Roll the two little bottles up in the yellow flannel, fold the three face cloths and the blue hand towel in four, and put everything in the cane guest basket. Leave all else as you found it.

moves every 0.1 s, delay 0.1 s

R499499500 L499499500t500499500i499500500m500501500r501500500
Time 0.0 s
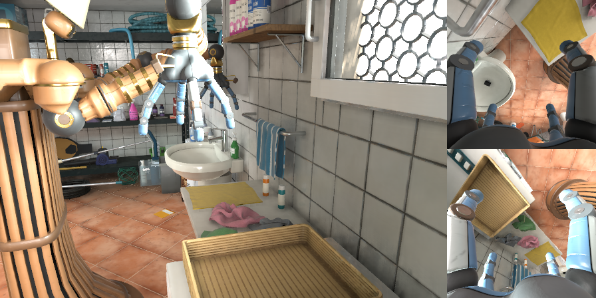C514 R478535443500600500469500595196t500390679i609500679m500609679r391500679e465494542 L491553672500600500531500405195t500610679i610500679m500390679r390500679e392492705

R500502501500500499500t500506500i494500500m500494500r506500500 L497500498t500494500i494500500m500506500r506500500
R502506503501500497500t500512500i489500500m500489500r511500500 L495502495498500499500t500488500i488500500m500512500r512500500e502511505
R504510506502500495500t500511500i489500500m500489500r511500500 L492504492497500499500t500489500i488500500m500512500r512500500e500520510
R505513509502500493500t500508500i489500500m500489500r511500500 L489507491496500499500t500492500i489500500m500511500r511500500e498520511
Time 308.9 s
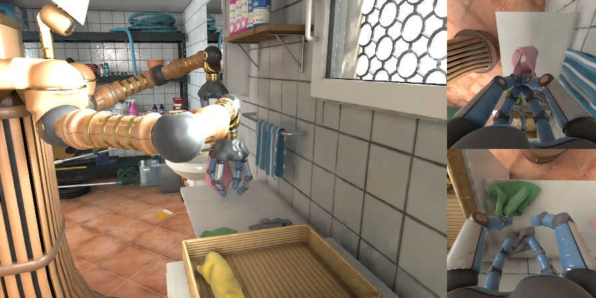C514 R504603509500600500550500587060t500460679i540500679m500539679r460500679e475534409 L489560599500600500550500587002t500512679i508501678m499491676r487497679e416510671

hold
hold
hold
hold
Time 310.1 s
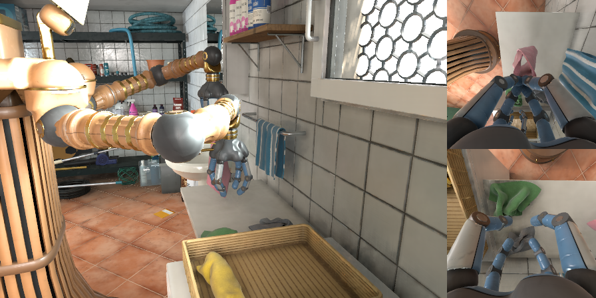C514 R504603509500600500550500587060t500460679i540500679m500539679r460500679e475534409 L489560599500600500550500587002t500512679i508501678m499491676r487497679e416510671

hold
hold
hold
hold
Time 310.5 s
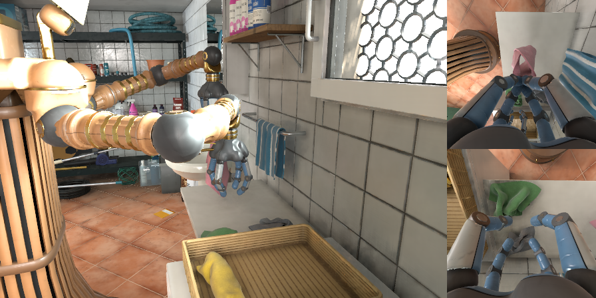C514 R504603509500600500550500587060t500460679i540500679m500539679r460500679e475534409 L489560599500600500550500587002t500512679i508501678m499491676r487497679e416510671

hold
hold
hold
hold
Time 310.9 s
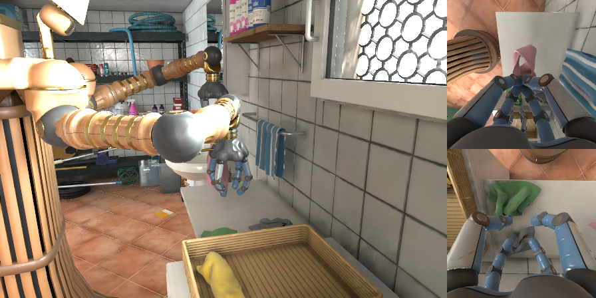C514 R504603509500600500550500587060t500460679i540500679m500539679r460500679e475534409 L489560599500600500550500587002t500512679i508501678m499491676r487497679e416510671

hold
hold
hold
hold
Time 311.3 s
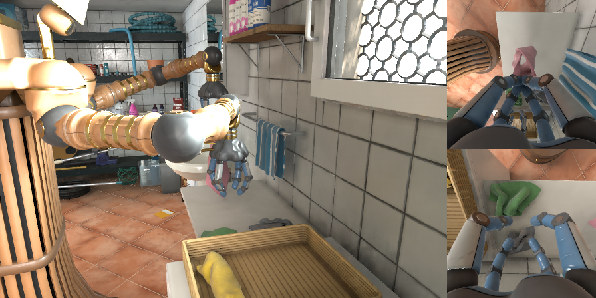C514 R504603509500600500550500587060t500460679i540500679m500539679r460500679e475534409 L489560599500600500550500587002t500512679i508501678m499491676r487497679e416510671

hold
hold
hold
hold
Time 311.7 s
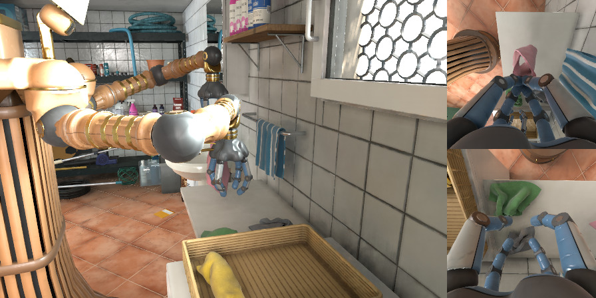C514 R504603509500600500550500587060t500460679i540500679m500539679r460500679e475534409 L489560599500600500550500587002t500512679i508501678m499491676r487497679e416510671

hold
hold
hold
hold
